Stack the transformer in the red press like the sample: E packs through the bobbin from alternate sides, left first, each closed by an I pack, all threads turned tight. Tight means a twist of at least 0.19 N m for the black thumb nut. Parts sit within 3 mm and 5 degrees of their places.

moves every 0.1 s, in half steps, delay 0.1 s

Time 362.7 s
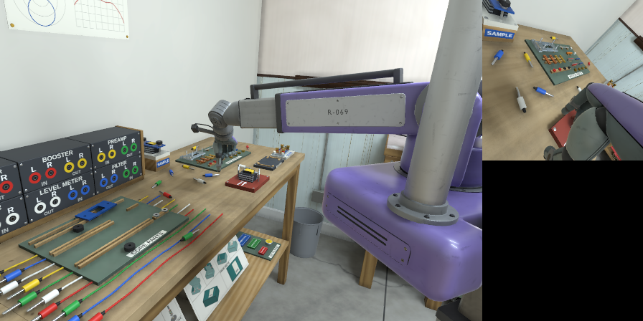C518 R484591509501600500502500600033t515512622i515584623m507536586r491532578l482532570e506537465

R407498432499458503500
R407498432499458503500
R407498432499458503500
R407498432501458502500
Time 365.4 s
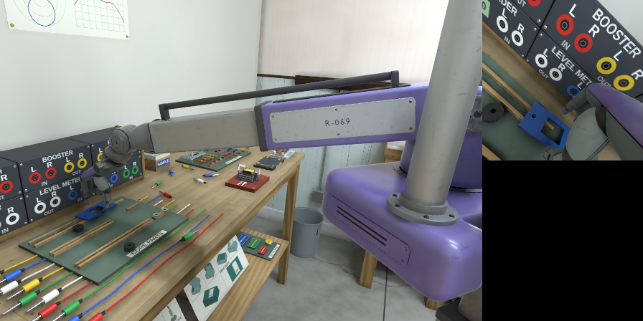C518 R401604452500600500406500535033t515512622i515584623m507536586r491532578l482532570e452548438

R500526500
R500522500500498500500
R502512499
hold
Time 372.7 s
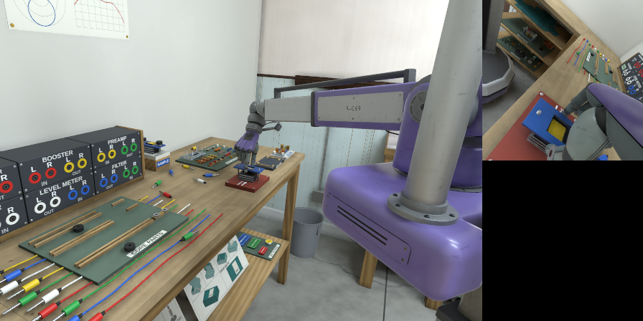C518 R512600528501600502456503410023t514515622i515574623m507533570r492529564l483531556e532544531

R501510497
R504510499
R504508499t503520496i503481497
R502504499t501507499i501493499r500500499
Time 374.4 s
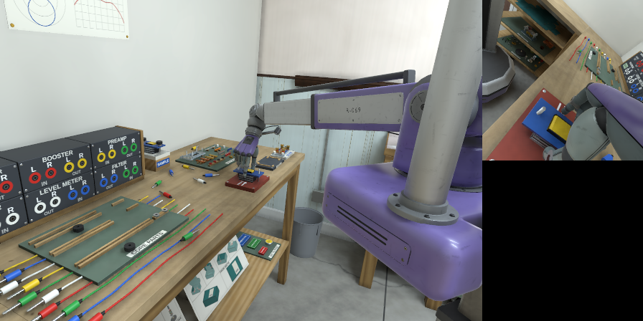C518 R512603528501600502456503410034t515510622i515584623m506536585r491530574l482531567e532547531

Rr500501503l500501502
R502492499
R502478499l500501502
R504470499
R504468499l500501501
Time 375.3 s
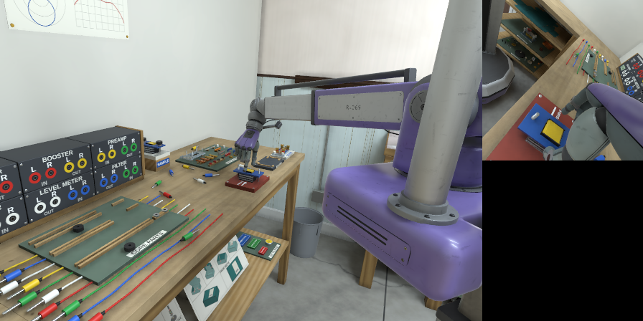C518 R513597528501600502456503410034t515511622i515584623m506537586r491532578l481532570e532542531

hold
Rt500498500i500503500
Rt500492501i500510499
Rt500485501i500515497
Rt500483499i500515496
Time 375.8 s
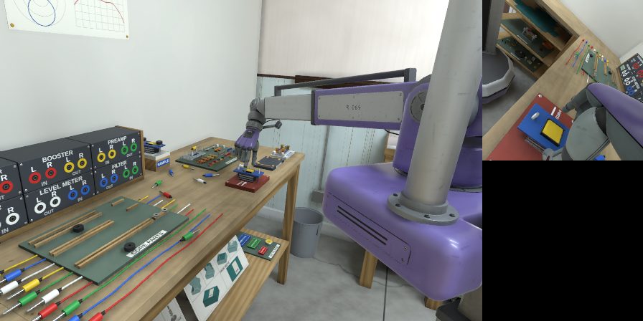C518 R513597528501600502456503410042t515506623i515590622m506537586r491532578l481532570e532542531

Rt500487499i500510497
hold
hold
hold
R491482488500506500500
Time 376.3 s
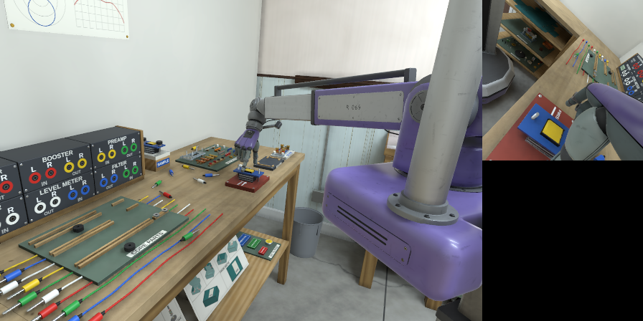C518 R513597528501600502456503410065t515490622i515603619m506537586r491532578l481532570e532542531

R480468475500516500500t500502500i500499501
R461466450500530500500t500506500i500495502
R444476429500542500500t500509499i500492502
R431488416498550501500t500510500i500491503
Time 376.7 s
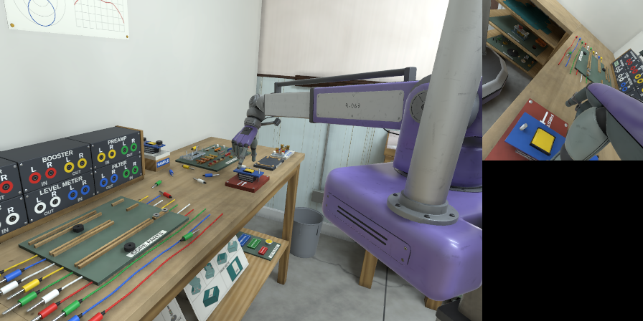C518 R509593524502600502447503415061t515492622i515601619m506537586r491532578l481532570e531538526

R430494413499554503500t500509499i500491500
R427498412499556503500t500510494i500491495
R428498413501554502500t500510488i500491489
R427498412499554503500t500509487i501491486
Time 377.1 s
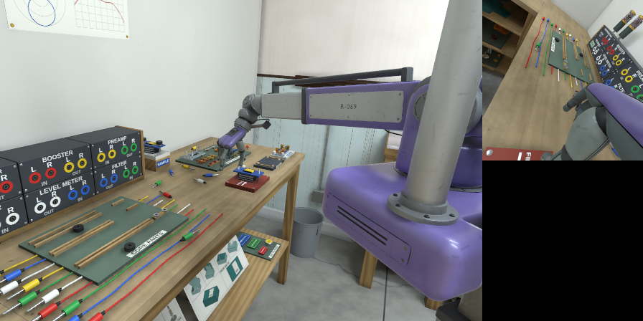C518 R494592508503600501421503439042t515505620i515589620m506537586r491532578l481532570e526537506

R427498412499554504500t501509490i501491489
R427498412499556504500t501510493i501490494
R428498413501556504500t502510496i502490498
R428498413501554502500t501510497i501494499
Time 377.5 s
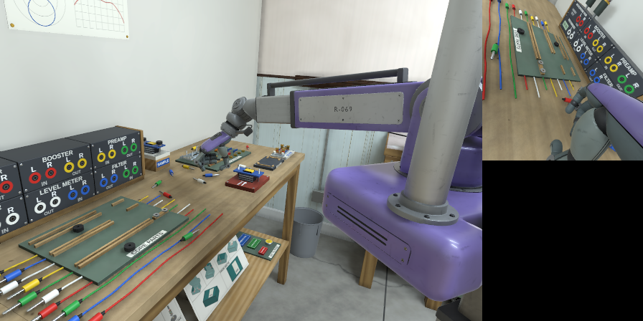C518 R479592491502600500404502472023t516518606i516576606m506537586r491532578l481532570e520536483

R427498412501554502500t501504499i501495500
R427498412501554502500t500503500i500496500
R431502415501554504500
R435514420501550504500t500502500
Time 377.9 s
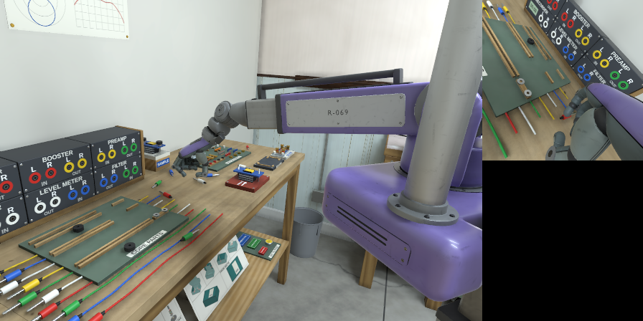C518 R464592474502600499400502509011t517526604i518569605m506537586r491532578l481532570e511536460

R442528428501544504500t500500499i500497499l501500500
R455544446501534502500t500504498i501493497m500498497r500499497l501500498
R470554464501522502500t500501500i500500499m500500501r500499500l501500501
R487554481500512500500i499502501m500500501
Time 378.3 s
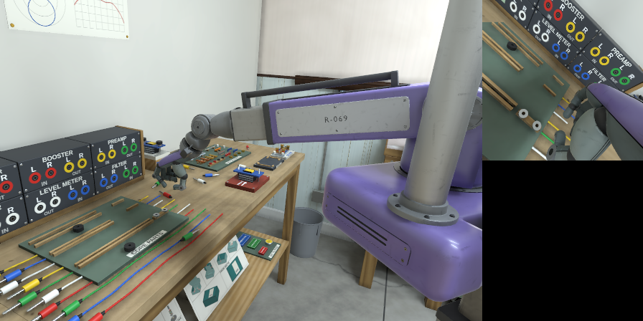C518 R452597461501600500408500539006t517528603i518565604m506536586r491531577l482532570e500541442

R497546491r500500501
R501526497i500501501
Ri500501500
hold
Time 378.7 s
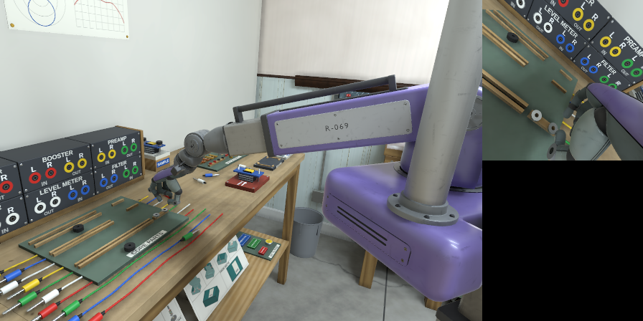C518 R450606458501600500410501543007t517529604i518566605m506536587r492531579l482532571e498548439

hold
R501510502
R500522500
R500528500
R502524499499502503500
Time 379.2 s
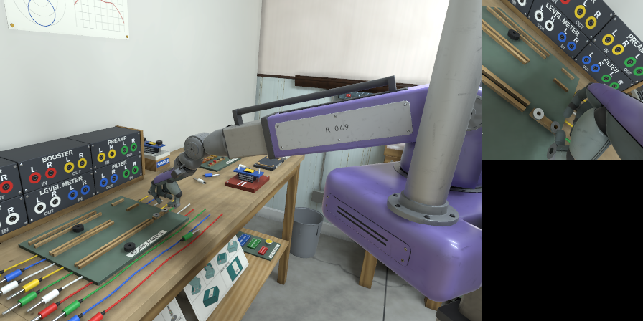C518 R449609458501600500410500543007t517529604i518567605m506536587r492531579l482532571e498551439

R502516499
hold
hold
Rt500502500i500498500
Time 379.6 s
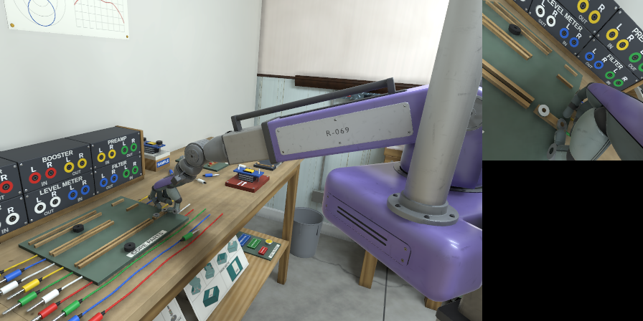C518 R449612458500600500410500544007t517529604i518567605m506536587r492531579l482532571e498554439

R503498501t500505500i500495499
hold
Ri501495499
Ri501495499
R502498499t500498500i500499500
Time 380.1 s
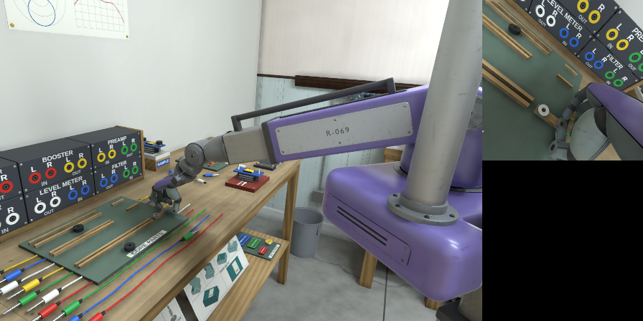C518 R449612458500600500410500544001t517533604i518562604m506536587r492531579l482532571e498554439

Rt500501498i500498499m500499498r500500497l501500498
Rt501502498m500498496r500499496l501500497
Rt501504498i501496498m500498496r500499496l501499497
R502488499m500499496r500499496l501499497
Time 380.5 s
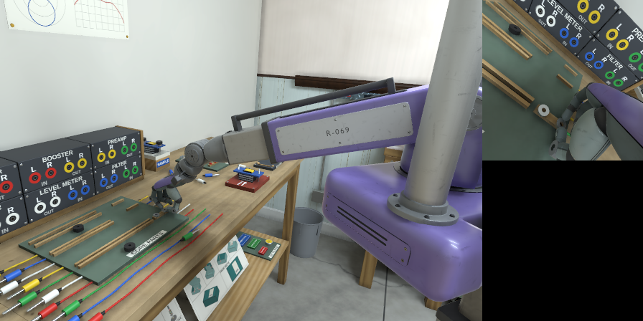C518 R449612458500600500410500544000t517533603i519560604m506535585r492531577l482532569e498554439

R502480499t500504499i501496499m500499497r500499496l501500497
R503472501t500504499i501495498m500499496r500499496l501500497
R503472501t500505498i501494497m500499496r500499496l501500497
R503472501t500506497i501493496m500499496r500499496l501500497
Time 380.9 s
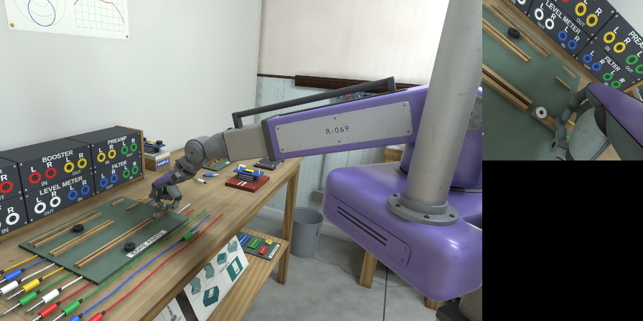C518 R449609458500600500410500544000t518535604i519559604m507534580r492530572l483531565e498551439

R500476500t500507497i501492496m500499496r500499496l501500497
R500484500
Rt501508495i502491495m500500496r500500496l501500497
hold
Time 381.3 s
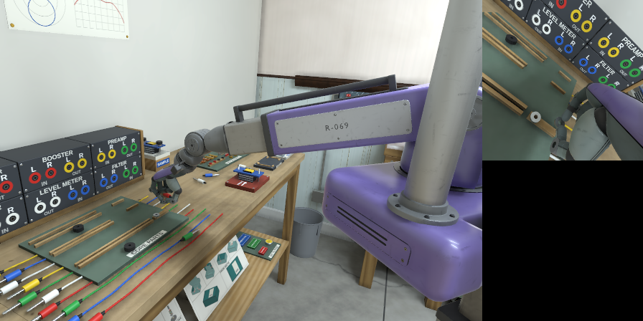C518 R449605458500600500410500544000t517535604i519559604m507532575r492528568l483531561e498548439

Rm500500497r500500497l501500498
Rm500500497r500500497
hold
R503494501
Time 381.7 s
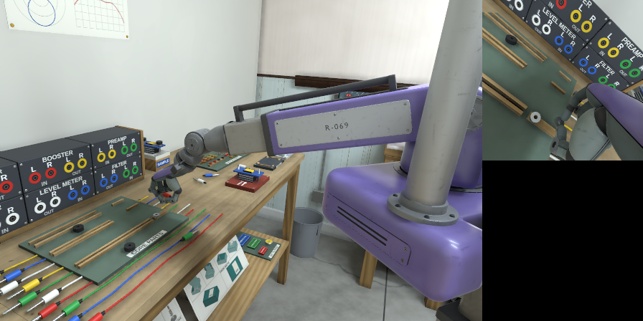C518 R449605458500600500410500544000t518535604i520559604m507533571r493528565l483531558e498548439

R505474502500502500500
R510450509502506499500
R525436533502520499500
R541438560502534499500
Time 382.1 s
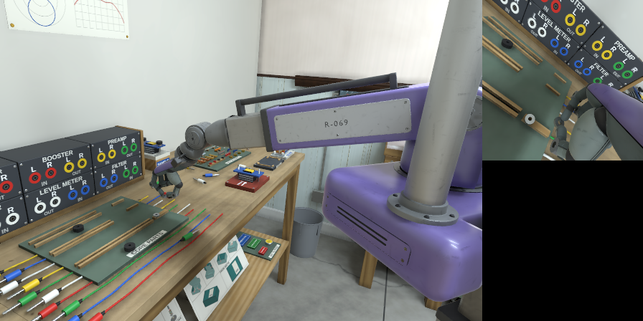C518 R450599459500600500411500547000t518535604i520559604m507533570r493528565l483531557e499544439

R558456583501548497500
R565478591501556497500
R568492599501560497500
R570498598503560497500
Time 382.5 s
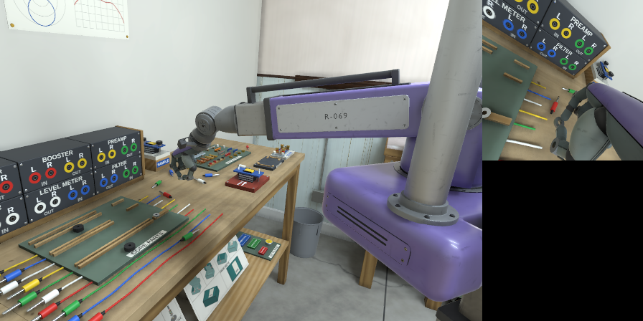C518 R462591475501600500431500573000t518535604i520559604m507533570r493528565l483531557e504536444

R570500600503558497500
R570500600503560497500
R568498599503560497500
R569498601502560495500
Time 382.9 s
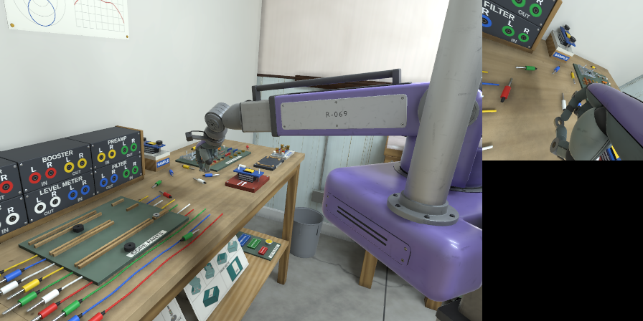C518 R475591494503600500465501594000t518535604i520559604m507533570r493528565l483531557e508536453

R571500602502560495500
R570500600502560495500
R570500598501560496500
R568502599501558496500
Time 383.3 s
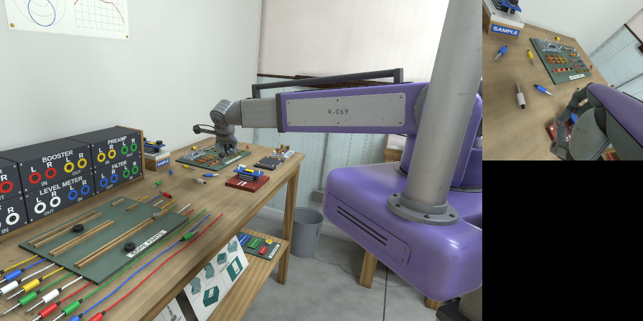C518 R489591513505600499505501600000t518535604i520559604m507533570r493528565l483531557e508536467

R564510594501554496500
R555518582501548497500
R540528558501534497500t502508495r499501498
R525532533501520497500
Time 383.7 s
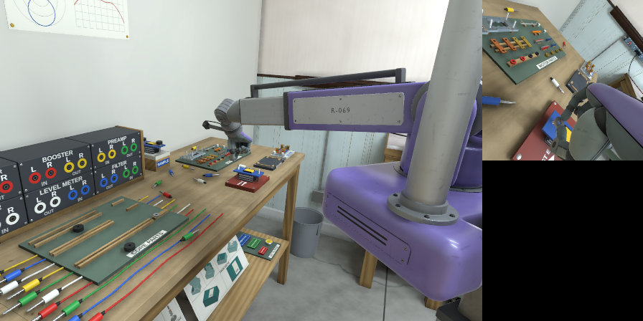C518 R501594530506600497538501592000t518535604i520559604m507533570r493528565l483531557e508538485

R513522512
R505508502500504500500
R502500499
hold
